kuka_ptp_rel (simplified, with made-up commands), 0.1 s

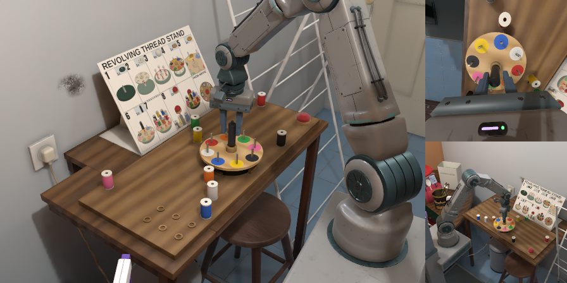R joints 32 28 10 108 -8 45 -121, 494 -200 907, -1 -1 -100, 98 22 -1, 30. Torso joints 487. Camera -14 781 1580, 42 -73 -54, -86 -50 0

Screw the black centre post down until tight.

PTP_REL {A1 2.49, A2 0.34, A3 2.86, A4 -0.05, A5 -1.31, A6 0.17, A7 -9.50}
